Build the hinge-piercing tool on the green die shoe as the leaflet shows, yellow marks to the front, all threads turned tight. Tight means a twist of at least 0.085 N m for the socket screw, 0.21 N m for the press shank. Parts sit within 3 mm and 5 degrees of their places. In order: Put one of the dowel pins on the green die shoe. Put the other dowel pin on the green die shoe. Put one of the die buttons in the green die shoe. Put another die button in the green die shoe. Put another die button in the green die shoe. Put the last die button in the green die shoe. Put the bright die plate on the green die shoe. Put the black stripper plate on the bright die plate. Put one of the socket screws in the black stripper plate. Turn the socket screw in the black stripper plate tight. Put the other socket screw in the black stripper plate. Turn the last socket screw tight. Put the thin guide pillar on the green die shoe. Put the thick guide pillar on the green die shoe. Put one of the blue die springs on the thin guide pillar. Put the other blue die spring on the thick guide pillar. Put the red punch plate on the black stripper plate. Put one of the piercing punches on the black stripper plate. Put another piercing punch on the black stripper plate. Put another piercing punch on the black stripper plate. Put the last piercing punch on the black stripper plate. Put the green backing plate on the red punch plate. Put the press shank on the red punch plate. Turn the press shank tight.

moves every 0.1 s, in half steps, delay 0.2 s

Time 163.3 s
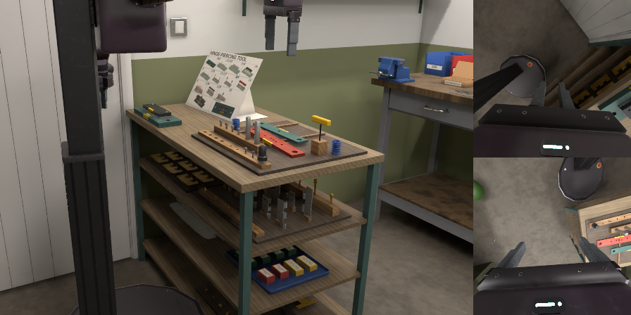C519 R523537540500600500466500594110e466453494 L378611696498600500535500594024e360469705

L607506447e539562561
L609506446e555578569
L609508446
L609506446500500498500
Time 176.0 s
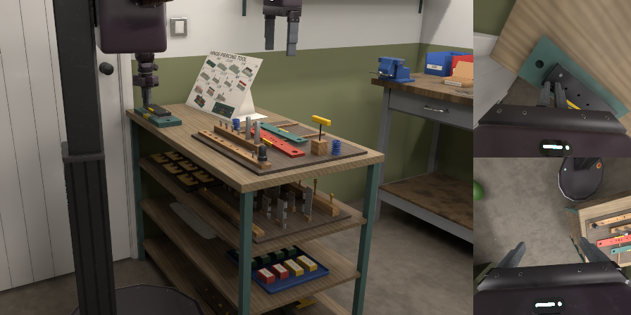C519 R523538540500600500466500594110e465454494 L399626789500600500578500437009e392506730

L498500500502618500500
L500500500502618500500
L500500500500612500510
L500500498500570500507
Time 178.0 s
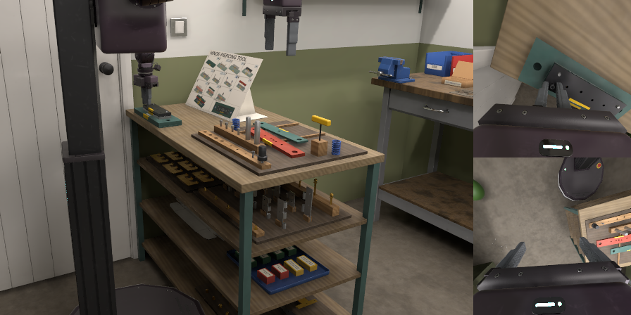C519 R523537540500600500466500594110e465454494 L399626789500600500592500461016e391506730

L498498498500382500500
L500498498500382500500
L500498498500384500500
L500498498500384500500
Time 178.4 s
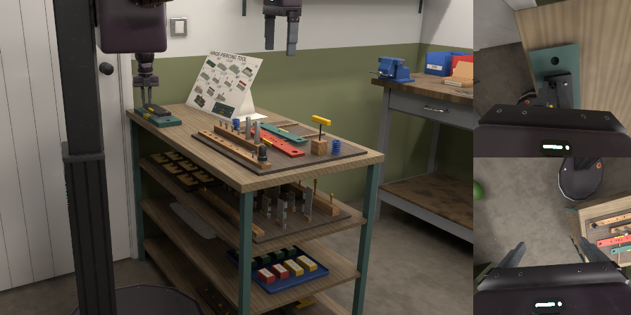C519 R523537540500600500466500594110e465454494 L399626789500600500588500548016e391507730

L500496498500382500500
L500496498500382500500
L497498497500382500500
L497498497500384500500
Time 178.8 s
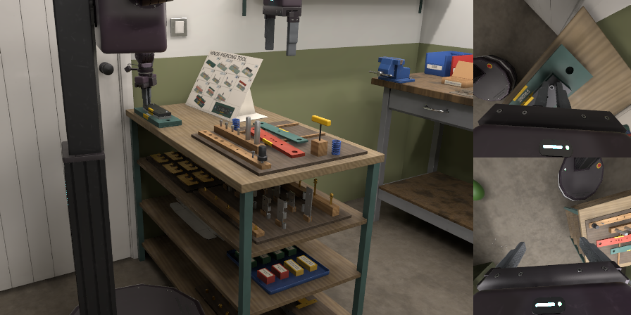C519 R523537540500600500466500594110e465454494 L399626789500600500517500599016e391507730

L500498498500384500500
L500498498500382500500
L499498496500384500500
L499498496500384500500
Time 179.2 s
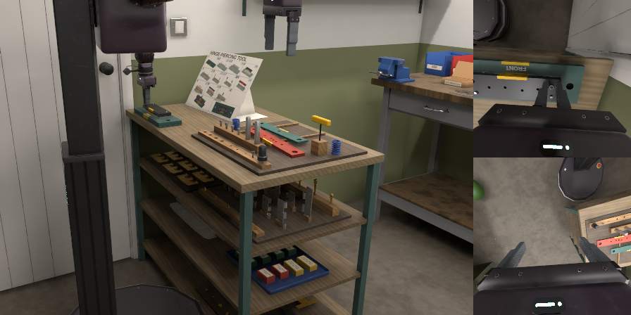C519 R523537540500600500466500594110e465454494 L399626789500600500434500575016e391507730

L498498498500382500500
L498498498500382500500
L499496496500392500485
L499496496500432500500
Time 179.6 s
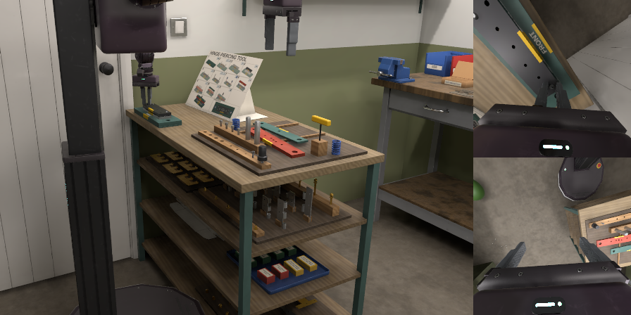C519 R523537540500600500466500594110e465454494 L399626789500600500400500495016e390508730

hold
L500498498
hold
L499498496500500500500
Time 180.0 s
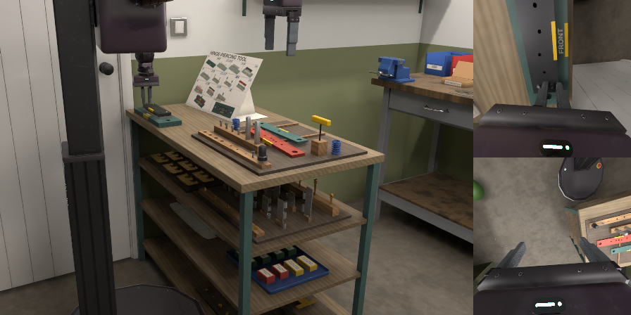C519 R523537540500600500466500594110e465454494 L399626789500600500406500466009e390508730

hold
hold
L499498496500550500500
L497498497500600500500
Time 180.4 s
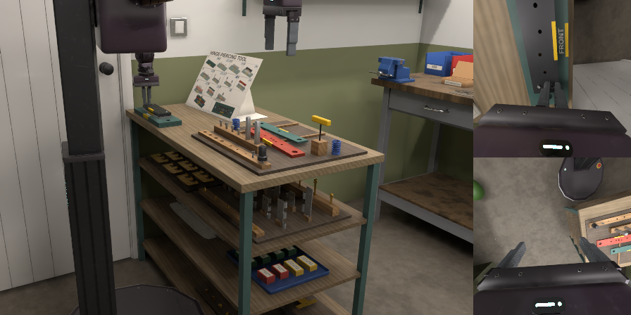C519 R523537540500600500466500594110e465454494 L399626789500600500406500466009e390508730

L497498497500616500500
L497498497500616500500
L497498497500616500500
L497498497500616500500
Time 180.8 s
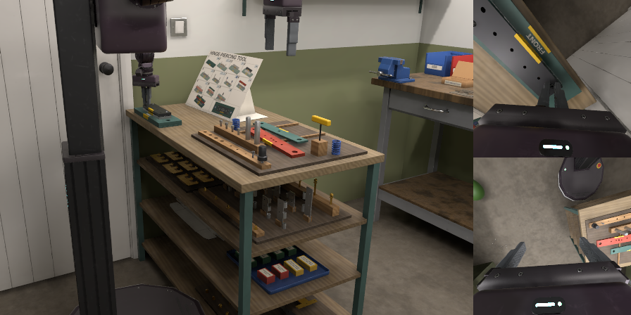C519 R523537540500600500466500594110e465454494 L399626789500600500411500546009e390507730

L498498498500618500500
L498498498500616500500
L498498498502616500500
L498498498502618500500
